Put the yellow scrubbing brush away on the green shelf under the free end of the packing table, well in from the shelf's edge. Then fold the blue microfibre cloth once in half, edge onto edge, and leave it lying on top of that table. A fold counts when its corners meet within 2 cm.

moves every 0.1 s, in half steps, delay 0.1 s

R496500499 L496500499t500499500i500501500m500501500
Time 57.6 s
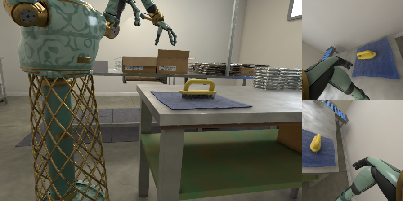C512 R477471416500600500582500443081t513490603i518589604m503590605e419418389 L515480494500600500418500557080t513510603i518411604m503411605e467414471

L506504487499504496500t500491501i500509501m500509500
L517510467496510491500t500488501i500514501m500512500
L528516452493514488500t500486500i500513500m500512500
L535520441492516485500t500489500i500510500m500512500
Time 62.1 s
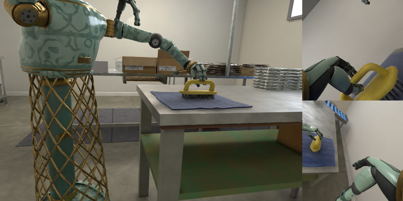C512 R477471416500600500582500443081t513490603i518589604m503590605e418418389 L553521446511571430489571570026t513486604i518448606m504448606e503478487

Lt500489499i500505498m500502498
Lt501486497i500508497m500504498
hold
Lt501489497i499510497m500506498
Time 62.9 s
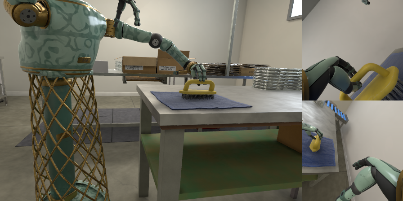C512 R477471416500600500582500443081t513490603i518589604m503590605e418418389 L553521447511571430489571570017t513480604i517450605m503449605e503478487

L485494494502506501500
L474490491502512501500
L468486489502512499500
L468484489501512498500
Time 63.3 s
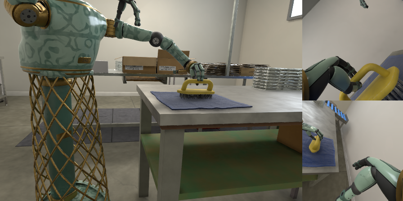C512 R477472416500600500582500443081t513490603i518589604m503590605e418418389 L550520445507571430492570571017t513480604i517450605m503450605e503476486

L468486489500514500500
L465486490500516500500
L463484490502516499500
L460482489502518499500
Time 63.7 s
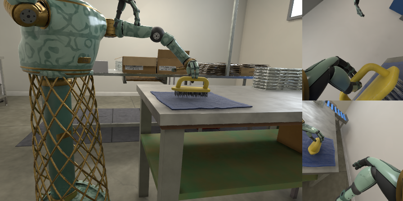C512 R477471416500600500582500443081t513490603i518589604m503590605e418418389 L543517443500572430501570572017t513480604i517450605m503450605e504471484

L458482488501518498500
L456484488500518500500
L453484489502520501500
L453482491502522499500
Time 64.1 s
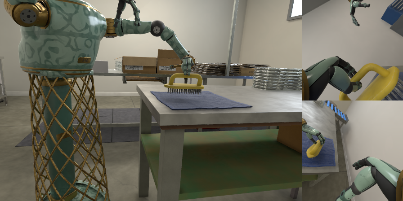C512 R477471416500600500582500443081t513490603i518589604m503590605e418418389 L534514440490573432512569572017t513480604i517450605m503450605e503463479

L448482494501522498500
L443482495500522500500e494474490
L438482498502522499500e496466501
L433484502501522498500t500489498e494464507
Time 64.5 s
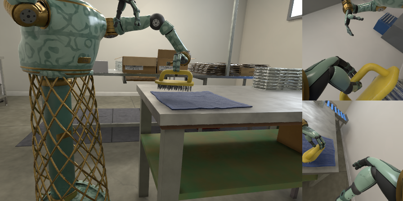C512 R477471416500600500582500443081t513490603i518589604m503590605e418418389 L522510439480574435525568569017t513480604i517450605m503450605e502455477

L427486509501522498500e493468502
L424486519500520500500e492470500
L425492531502514501500e491468516
L426498542502508499500e495472528
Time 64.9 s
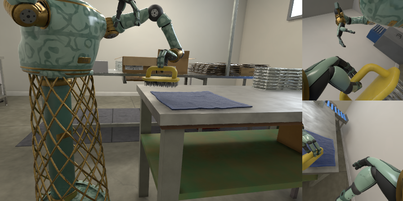C512 R477471416500600500582500443081t513490603i518589604m503590605e418418389 L506508443472574439535567566017t512480604i517451605m503450605e500446478

L427504555
L428508565502498501500
L430512572501494502500
L430512574501494502500
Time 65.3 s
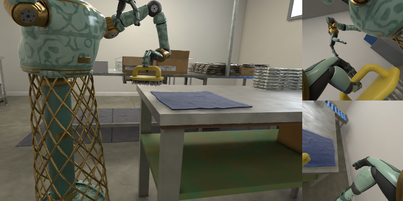C512 R477471416500600500582500443081t513490603i518589604m503590605e418418389 L490509457473574439534567566017t512480604i517451605m503450605e499443486

L429514576502494501500
L429514576502492501500
L429514576502494501500
L429514576502494501500
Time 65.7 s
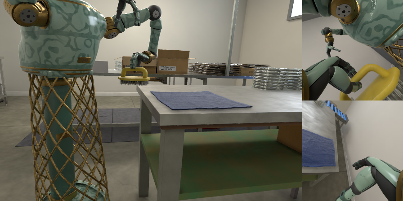C512 R477471416500600500582500443081t513490603i518589604m503590605e418418389 L477512472476574437530567568017t512480604i517451605m503450605e499445494

L427514575502494501500
L427514577502494501500
L429514578504494501500
L429514576504494501500
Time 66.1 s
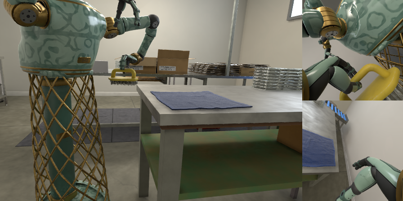C512 R477471416500600500582500443081t513490603i518589604m503590605e418418389 L460515490480574436525567570017t512480604i517451605m503450605e497455511

L433514571502494501500
L436512565501494502500
L445510557501496502500
L453510549504498501500
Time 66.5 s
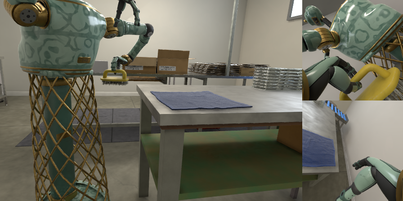C512 R477471417500600500582500443081t513490603i518589604m503590605e418418389 L449517503483574435521567571017t512480604i517451605m503450605e492461521

L471506529
L489502509502500501500
hold
hold
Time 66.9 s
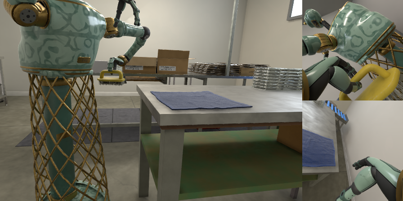C512 R477471416500600500582500443081t513490603i518589604m503590605e419418389 L444518508483575436520566572017t512480604i517451605m503450605e487464526

hold
hold
hold
L498500499
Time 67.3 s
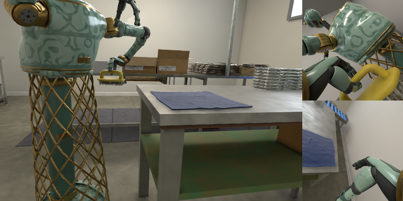C512 R477471416500600500582500443081t513490603i518589604m503590605e419418389 L444518508483575436520566572017t512480604i517451605m503450605e487464527

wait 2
L498500499
Li500507497m500505497
R496502499 L498502499
R496512499e503512503 L498510499e500512500
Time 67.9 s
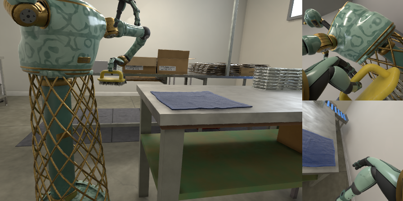C512 R477472416500600500582500443081t513490603i518589604m503590605e419418389 L445519508483575436520566572017t512480604i517451605m503450605e487464527

R496524499e503526503 L498522499e500526500
R496534499e503536503 L498534499e500538500
R498544499e505540504 L496544499e497542503
R498550499e507542504 L496550499e494544507
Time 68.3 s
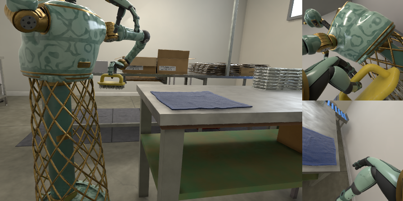C512 R477478416500600500582500443081t513490603i518589604m503590605e419423389 L445525508483575436520566572017t512480604i518451605m503450604e487469527

R496544499e505542504 L498544501e497542503
R496540499e503542503 L498538501e500540500
R496538499e503542503 L496538499e502540499
R496540499e503540503 L497538497e501542498
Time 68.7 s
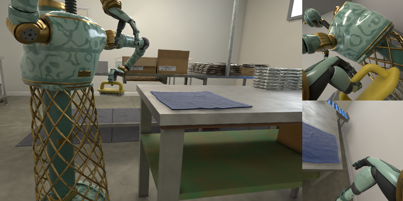C512 R477488416500600500582500443081t513490603i518589604m503590605e419432389 L444535508483575436520566572017t512480604i518451605m503450604e486479527

R496540499e503540503 L498540499e500540500
R498540499e505540504 L498540499e499540502
R498536501e503540503 L498536499e500538500
R496540499e503540503 L498538499e500540500
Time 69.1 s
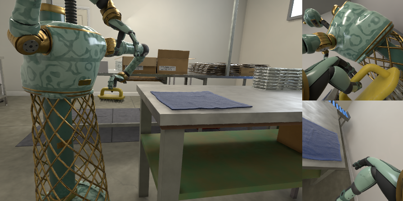C512 R477498416500600500582500443081t513490603i518589604m503590605e419443389 L444545508483575436520566572017t512480604i518451605m503450604e486490527

R496540499e503540503 L498538499e500540500
R496538499e503540503 L498538499e500540500
R498538499e503540503 L498538499e500540500
R498538499e503540503 L498538499e500540500
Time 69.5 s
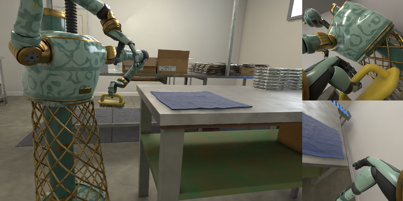C512 R477506416500600500582500443081t513490603i518589604m503590605e419450389 L445553508483575436520566572017t512480604i518451605m503450604e486496527

R496536499e501540502 L498534499e502540499
R496528499e499538504 L498526499e506538493
R498516499e501524504 L496514499e503524497
hold
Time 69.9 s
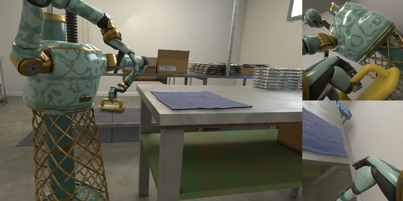C512 R477513416500600500582500443081t513490603i518589604m503590605e418460389 L444560508483575436520566572017t512480604i518451605m503450604e487506526

hold
L504526499498490499500
L511554497494482500500
L514570494492476500500
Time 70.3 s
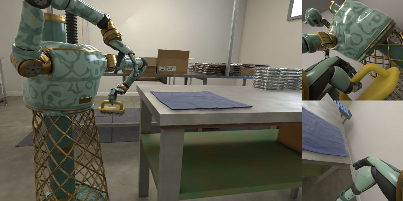C512 R477513416500600500582500443081t513490603i518589604m503590605e419460389 L445564508486574434517567572017t512480604i518451605m503450604e485507528

L517576490494470500500
R496500499 L521574485494468500500
L522572481492468498500
L523566477492466498500
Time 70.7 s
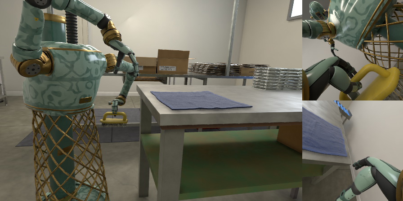C512 R477513416500600500582500443081t513490603i518589604m503590605e419460389 L450580505501569428501572569017t512480604i518451605m503450604e470516538

L522556473492466498500
L523546469493468496500
L526538466493468496500t501487497i500507498m501504498
L526526459493466496500
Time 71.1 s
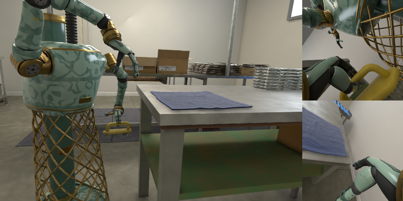C512 R477513416500600500582500443081t513490603i518589604m503590605e419460389 L457592499521564426485577562017t512480604i518451605m503450604e456529538

L528514452493466494500
L529502446493468494500
L530492442493468494500
L536484444495466495500
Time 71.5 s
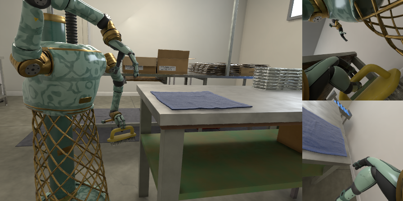C512 R477513416500600500582500443081t513490603i518589604m503590605e419460389 L465594486545557431473582550017t512480604i518451605m504450604e450536535

L542480447495466495500
L549482457497468497500
L557484468499468498500
L564486478501466498500
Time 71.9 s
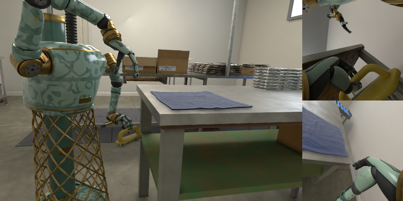C512 R477513416500600500582500443081t513490603i518589604m503590605e419460389 L477590476562555444463584540017t512480604i518451605m504450604e447538534

L570490488502466501500
L575492498501466502500
L579494507501468504500t502488497
L571496513503474505500
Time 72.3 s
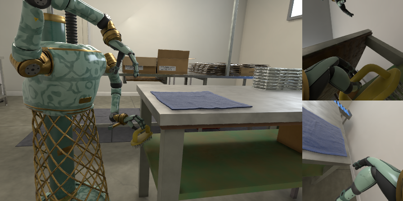C512 R477513416500600500582500443081t513490603i518589604m503590605e419460389 L493589476573556460453583531017t512480604i518451605m504450604e447540533

L556496515503478505500
L530498510
L507498504500496500500
hold
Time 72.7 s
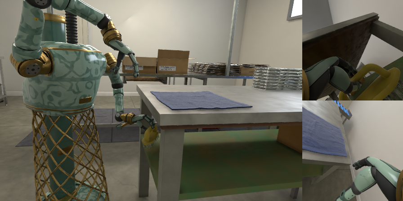C512 R477513416500600500582500443081t513490603i518589604m503590605e419459389 L503589479575559470447581526016t513479604i518450605m504450604e449540533

hold
hold
hold
hold
L501498498
